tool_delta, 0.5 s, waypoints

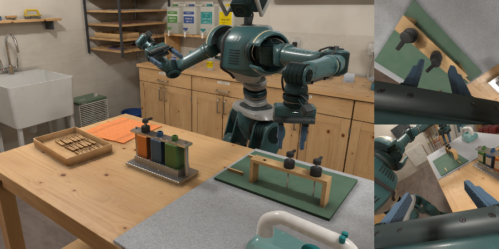R -79 249 1578, 65 32 -69, -76 22 -62, 110. L 300 397 937, 0 100 0, -99 0 15, 51. Base. Camera 565, 0 33 94, 100 1 0

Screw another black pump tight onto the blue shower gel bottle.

R500500500 L500499551500500500500 B500500500
